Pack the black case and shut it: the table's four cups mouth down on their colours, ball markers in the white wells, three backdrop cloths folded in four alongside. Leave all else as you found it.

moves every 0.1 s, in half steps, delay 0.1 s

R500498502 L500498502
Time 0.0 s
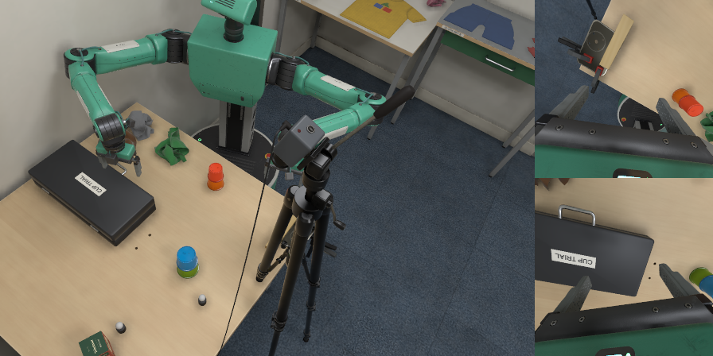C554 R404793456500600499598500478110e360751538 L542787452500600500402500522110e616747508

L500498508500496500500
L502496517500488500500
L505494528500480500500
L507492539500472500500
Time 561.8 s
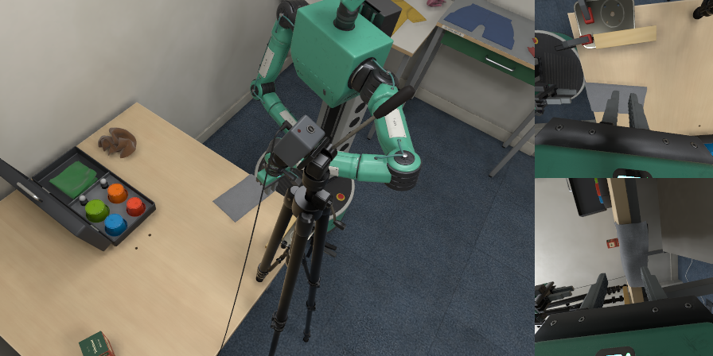C554 R541850503431509428506600507054e528835619 L532800449499600500423499436016e620726426

hold
R500498502
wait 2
R498498501498500500504
R496502501
R496506499500500500500
R497508497
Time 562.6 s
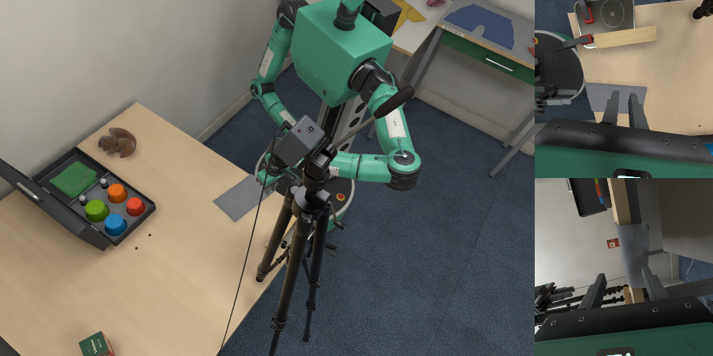C554 R540851502431508428506600506058e527835619 L532800449499600500423499436016e620726426

R495508497500500500507
R495508497
R495508497
R495508497
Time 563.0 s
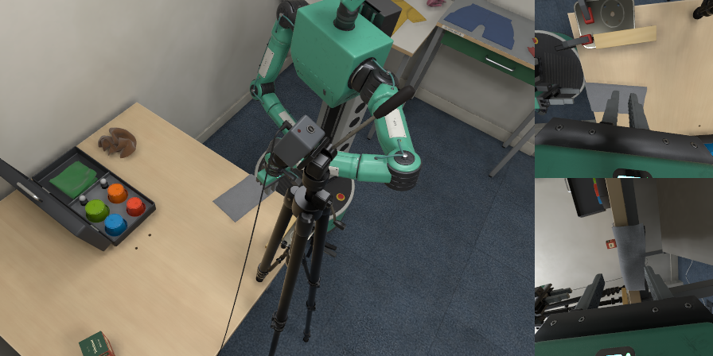C554 R539853501431509428506600506065e527835618 L532800449499600500423499436016e620726426

R495508497
R497508497
R496508499500500500505
R494508499
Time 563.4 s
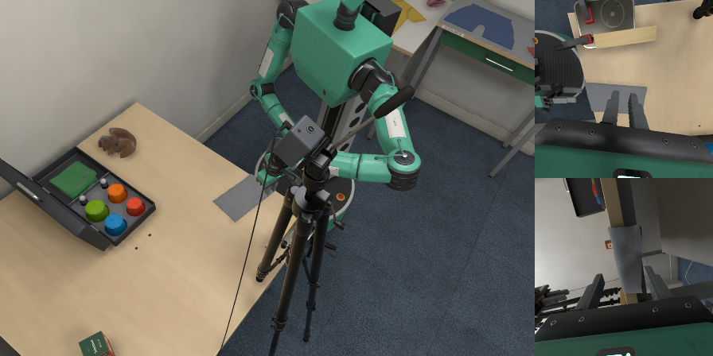C554 R538855500431509428506600506065e527835618 L532800449499600500423499436016e620726426

R493506496
R493506494
R495506495
R495506497
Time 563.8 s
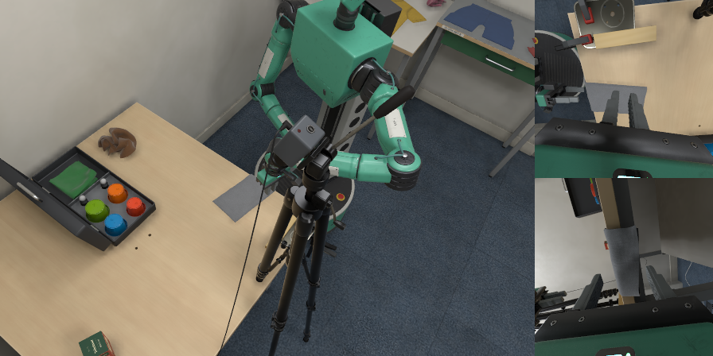C554 R537857499431509428506600506070e527835617 L532800449499600500423499436016e620726426

R493504496499500498500
R493502494
R493500494500500500500
R493500494
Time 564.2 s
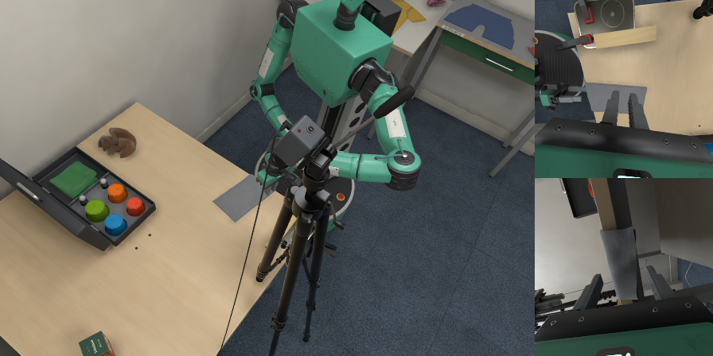C554 R535858498431509428507600506070e527835616 L532800449499600500423499436016e620726426

R491498494e491496487
R492498492
R492498492
R494498492
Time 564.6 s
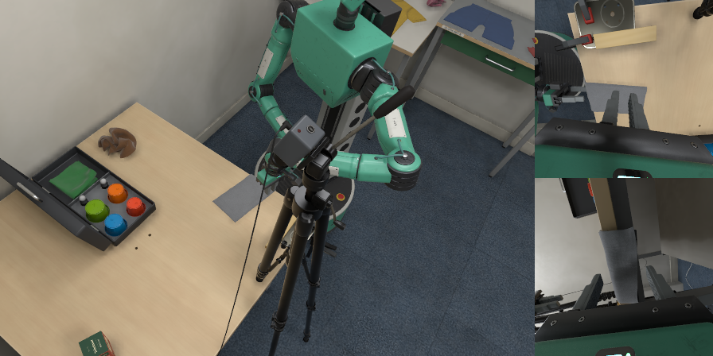C554 R534858496431509428506600506070e525834614 L532800449499600500423499436016e620726426

R493496494
R491496494
R491498494
R493498494
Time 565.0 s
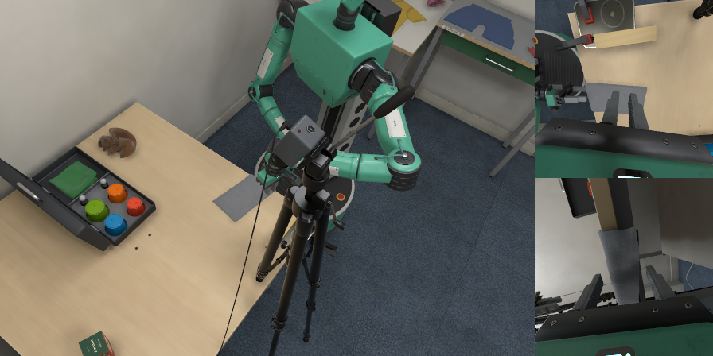C554 R532857494431509428506600506070e525834613 L532800449499600500423499436016e620726426

R493498494
R492498492
R492498492
R493498494
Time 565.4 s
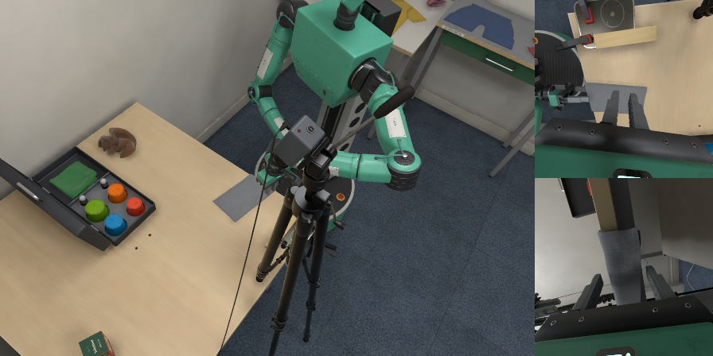C554 R530857492431509428506600506070e524834611 L532800449499600500423499436016e620726426

R493498494
R491498494
R491496494500500500496
R495492497
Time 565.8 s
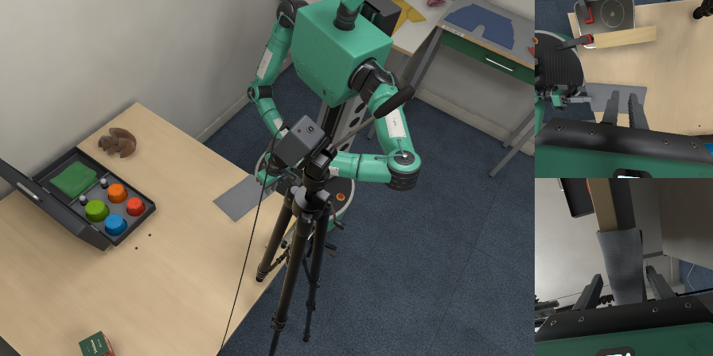C554 R528857490431509428506600506070e524833610 L532800449499600500423499436016e620726426

R498488500500500500495
R500488502
R500492502
hold
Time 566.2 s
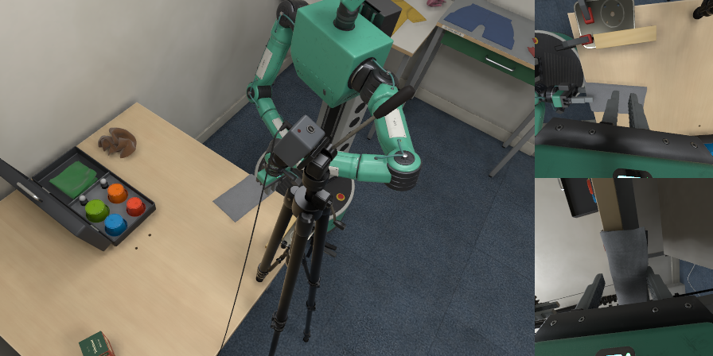C554 R528856490431509428506600506064e524833610 L532800449499600500423499436016e620726426

hold
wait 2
R503496503
R505494505
R506494508
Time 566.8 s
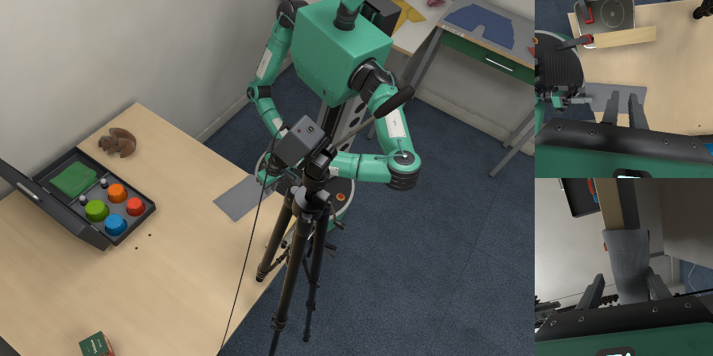C554 R528855490431509428507600506064e524833610 L532800449499600500423499436016e620726426

R508494510498500501496
R509494513
R509494513500500500496
R508494510
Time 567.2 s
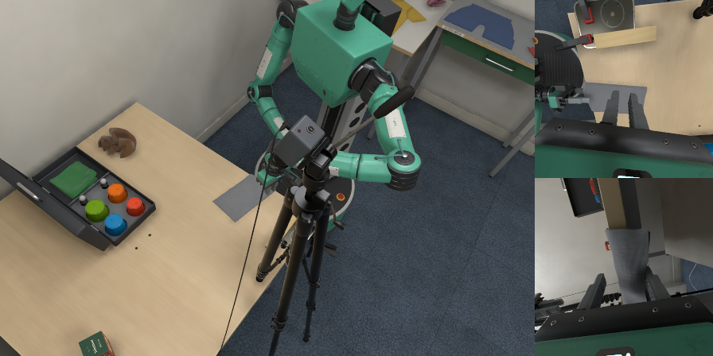C554 R530854492431508428506600506057e524834612 L532800449499600500423499436016e620726426

R508494510
R508494510
R509494513500500502493
R510492511
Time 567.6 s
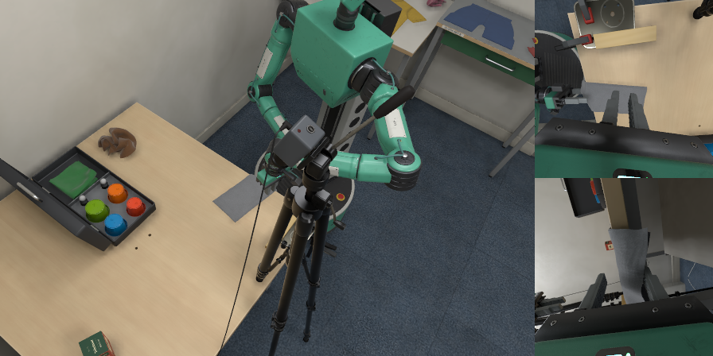C554 R532853494431508428506600506050e525834613 L532800449499600500423499436016e620726426

R508492510
R504492507
R504494507
hold
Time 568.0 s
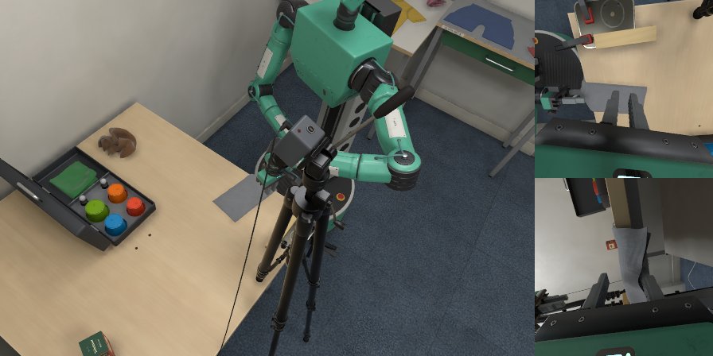C554 R533852495431508428506600506050e525834614 L532800449499600500423499436016e620726426

R501496502500500500497
hold
R500498502
hold
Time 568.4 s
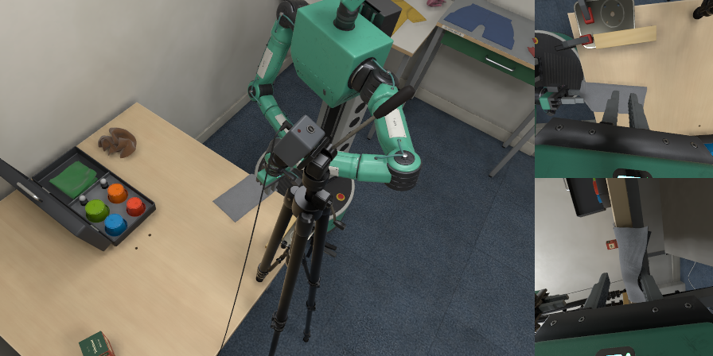C554 R533852495431508428506600506047e525834614 L532800449499600500423499436016e620726426

hold
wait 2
R501498502498500500497
R501498504e493498496
R501496504500500500496
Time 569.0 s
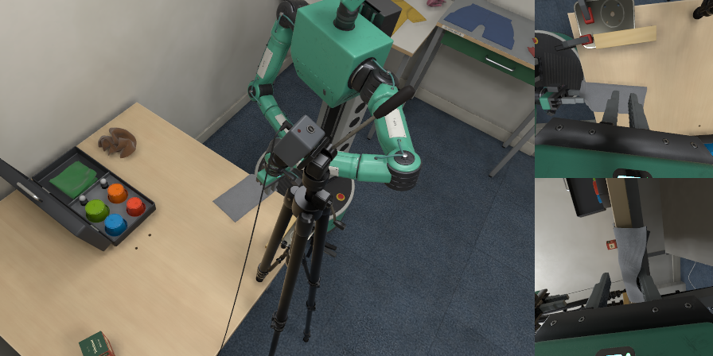C554 R533852495431508428506600505044e525834614 L532800449499600500423499436016e620726426

R499496504500500500492
R501498504
R503498505500500500493
hold
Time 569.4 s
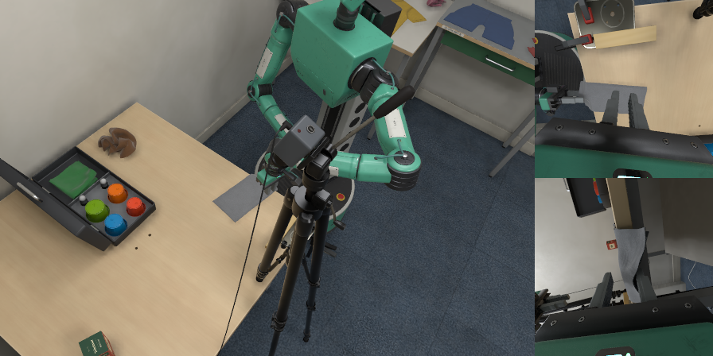C554 R533852496431508428506600506029e524834614 L532800449499600500423499436016e620726426

R501498504500500498489
R501498504
R501500504500500500490
R501500504
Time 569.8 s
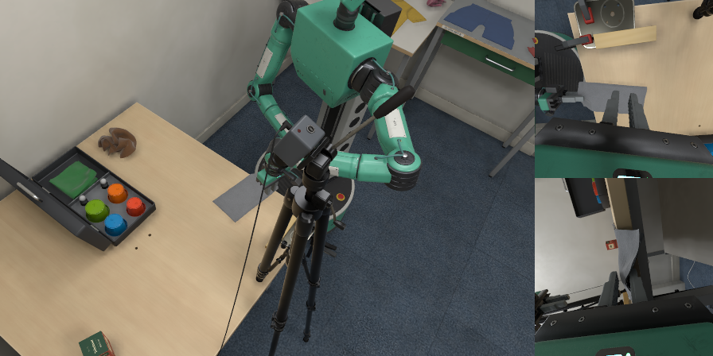C554 R534852496431509428507600506007e524834615 L532800449499600500423499436016e620726426

hold
R501498502
hold
R501498502
hold
R501498502500500500495
hold
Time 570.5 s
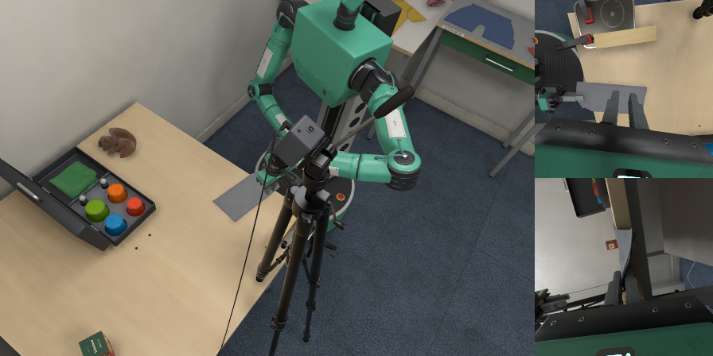C554 R534852496431509428506600506007e524834615 L532800449499600500423499436016e620726426

hold
hold
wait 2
R498488501498498500500
R496476499498496501500
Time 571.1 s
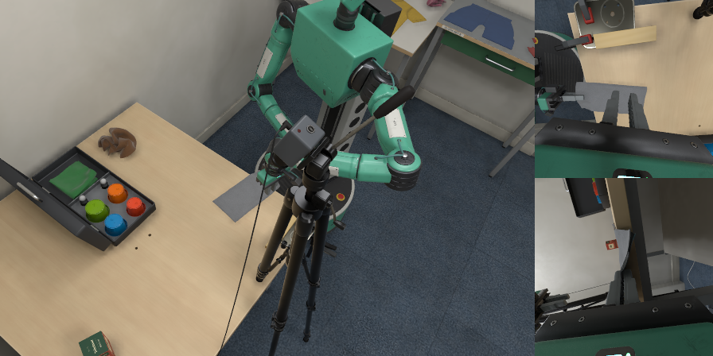C554 R534851496431509428507600506003e524834615 L532800449499600500423499436016e620726426

R495464497500496502500
R497456497500496502500
R497452497498494501500
R495452497498494501500
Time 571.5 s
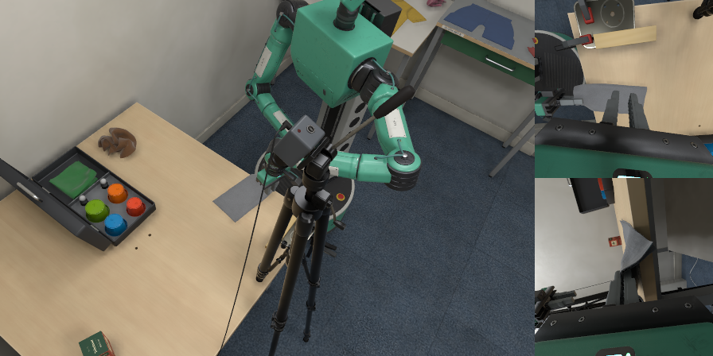C554 R533843495434508425505600506003e521833616 L532800449499600500423499436016e620726426

R491452496498494501500e474492496
R489450493498492501500e470490495
R488446491497490503500e467488494
R484442488495488503500e465486493
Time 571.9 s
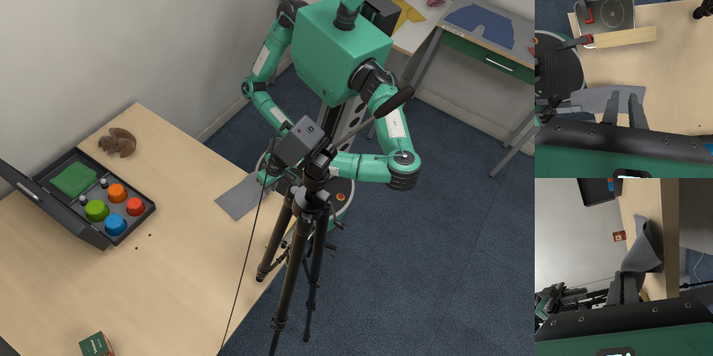C554 R531833494438506422504600505003e515831615 L532800449499600500423499436016e620726426

R481438485495488503500e458482494
R479438484495488503500
R480438483495486503500
R479440484495486503500
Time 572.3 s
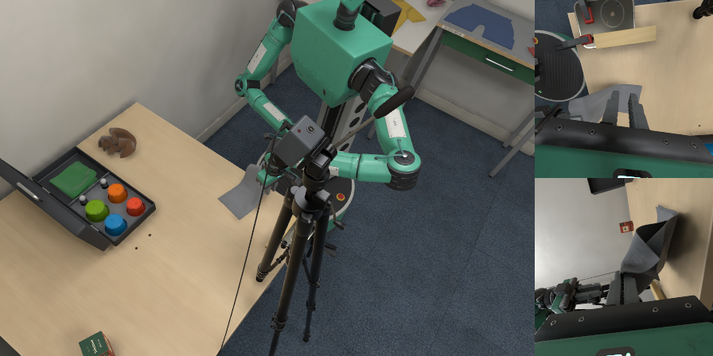C554 R527820490445503416502600502003e507828614 L532800449499600500423499436016e620726426

R479440486495486503500
R477440486495484503500e449470491
R475442483495478503500e435460496
R473446483498474501500
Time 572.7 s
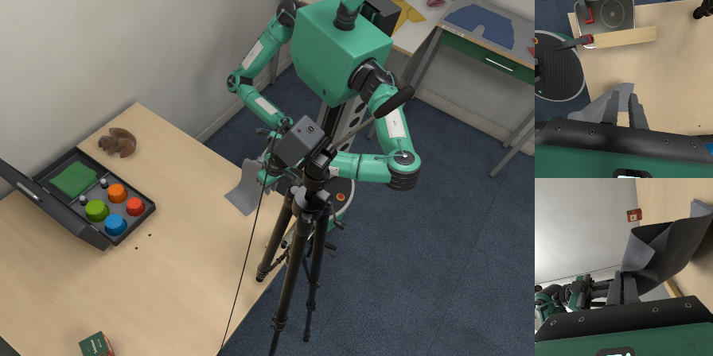C554 R522808486456499410500600499003e496822613 L532800449499600500423499436016e621726426

R471446484498472501500
R471446484498470501500
R469446484498470501500
R468448486498470500500
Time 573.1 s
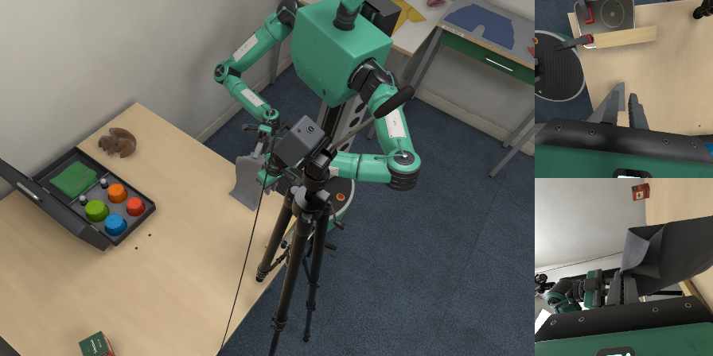C554 R516798482475498403499600498003e482811615 L532800449499600500423499436016e621726426

R468448486498470501500
R470450488498470501500
R474460489500470502500
R479472495502468500500
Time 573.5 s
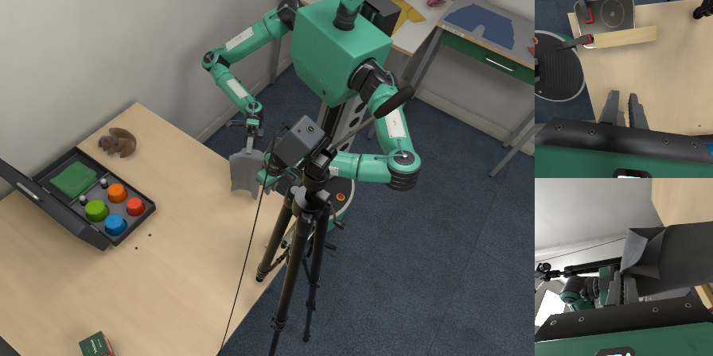C554 R509788479497497400499600497003e470797617 L532800449499600500423499436016e621726426

R486482499504466501500
R490486500505466503500
R490488500507466504500
R489490501508466502500
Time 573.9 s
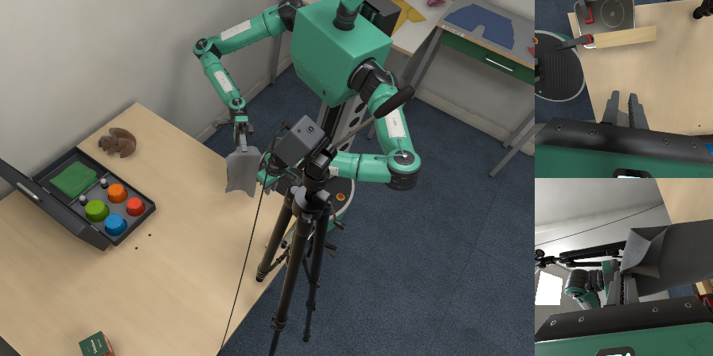C554 R507785478521501402498600500003e461784619 L532800449499600500423499436016e621726426

R487490503506464501500
R489490503505466503500
R493492504503480503500
hold
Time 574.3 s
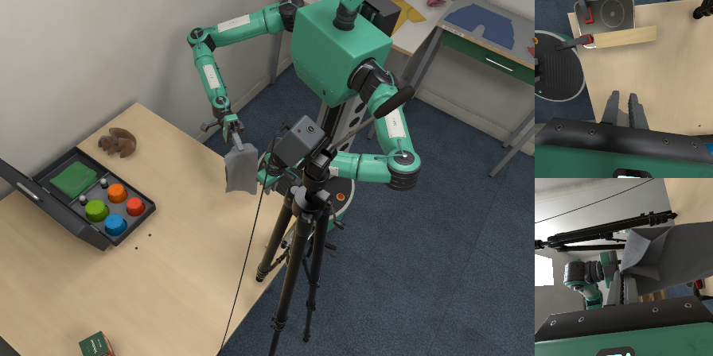C554 R504783478541505409497600504003e457774618 L532800449499600500423499436016e621726426

R501498502500498500500
hold
R501498502500500500500
R501498502
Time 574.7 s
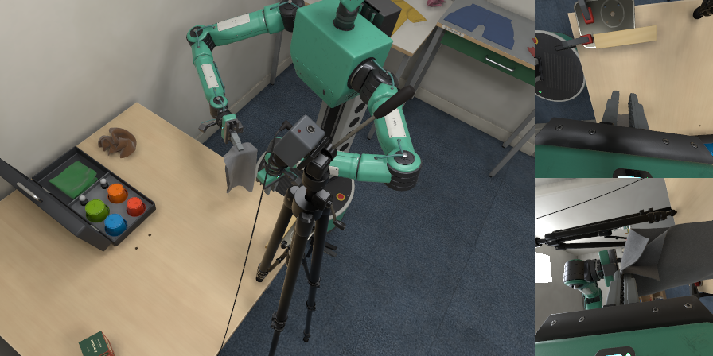C554 R504783478542505409497600504003e457774618 L532800449499600500423499436016e621726426

hold
hold
R495494503502486500500
R491490504505472503500
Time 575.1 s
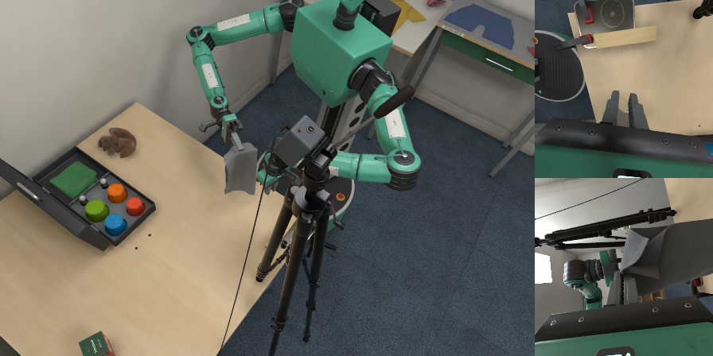C554 R504783478545505411496600504003e456772617 L532800449499600500423499436016e621726426

R486488505507466504500
R488490505509468504500
R486492505514478510500
R484492504521488516500
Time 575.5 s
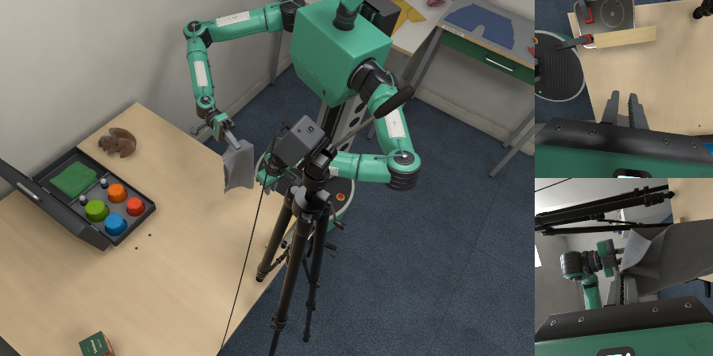C554 R501781479562513423491599510003e454762613 L532800449499600500423499436016e621726426

R482492506526496521500
R482494506527498523500
R482494506527498525500
R480492505527498525500
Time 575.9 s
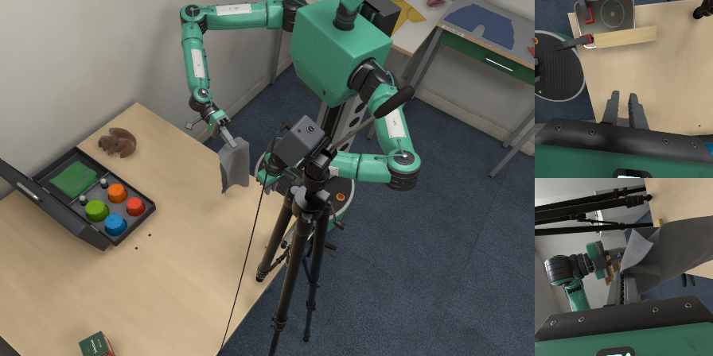C554 R497780479560536429476593527003e451739609 L532800449499600500423499436016e621726426

R480492507527498523500
R480492507527498523500
R479494509527498523500
R479494509527500523500
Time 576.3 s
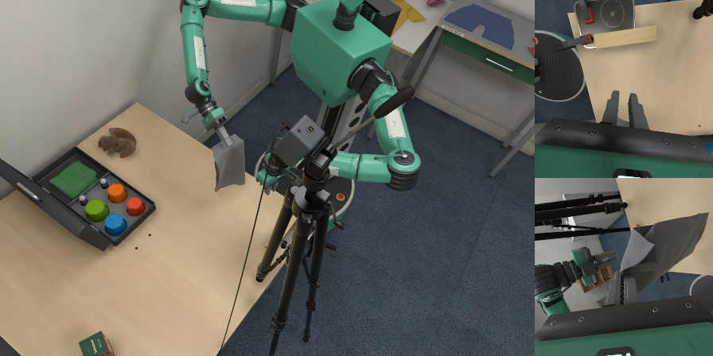C554 R493779480553558439461581544003e455718603 L532800449499600500423499436016e621726426

R479494511527502523500
R479494511528504521500
R479494509525512517500
R479494509520522511500
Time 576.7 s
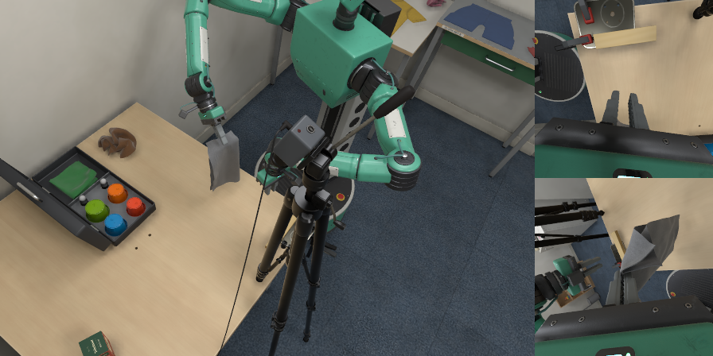C554 R488778482541576450453565560003e462701596 L532800449499600500423499436016e621726426

R479496509518528509500
R479496509519530507500
R479496509519530507500
R479498511519528507500
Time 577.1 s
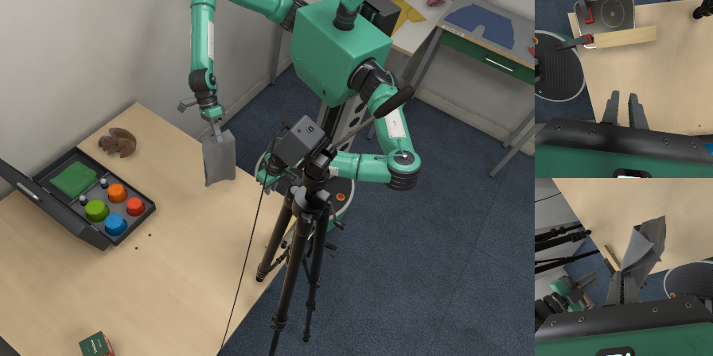C554 R484778483527584453464554576003e470689592 L532800449499600500423499436016e621726426

R479498511518528509500e537462474
R478498513518528509500e531474475
R478498513519530507500e529478476
R478498513519530507500e525484475
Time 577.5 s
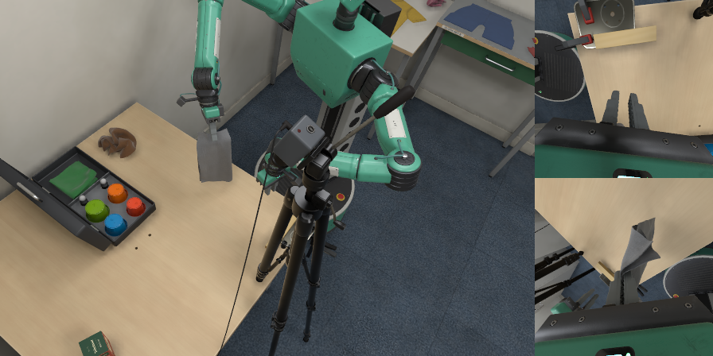C554 R479778485514591461479541589003e477681588 L532800449499600500423499436016e621726426

R478498513518528509500e523488475
R478496513518528509500e520492476
R483496510515524506500e518496478
R487496509511518505500e511500482
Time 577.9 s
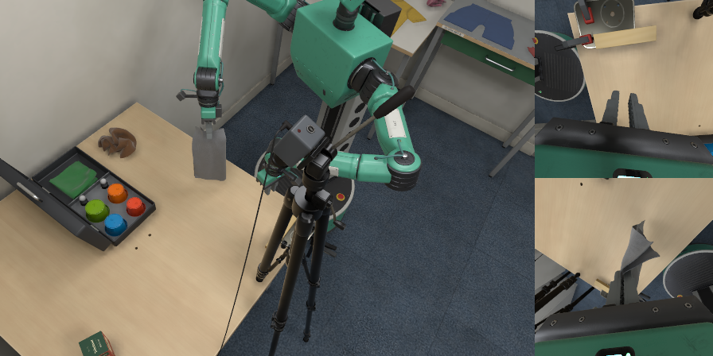C554 R475778487502596471496529596003e482678584 L532800449499600500423499436016e621726426

Re505502489
R497498505502504500500
hold
R501498502500500500500
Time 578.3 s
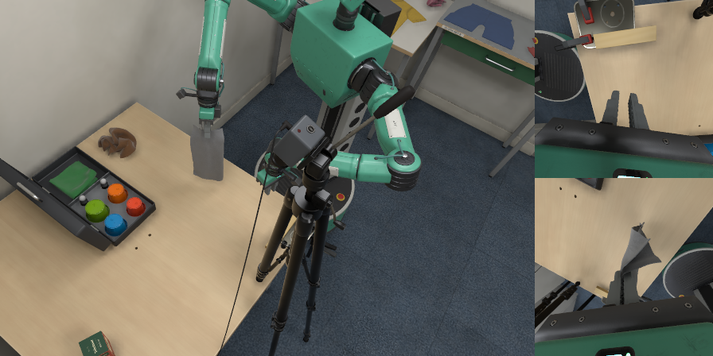C554 R474778488500596474500526596003e483678583 L532800449499600500423499436016e621726426

R501498502
hold
hold
hold
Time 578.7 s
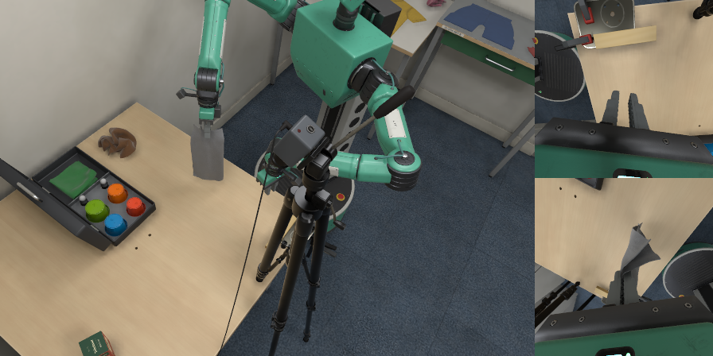C554 R474778488500596474499526596003e483678583 L532800449499600500423499436016e621726426

hold
hold
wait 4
R500498506 L499498504 B500500501
R500498508 L499498506 B501500502
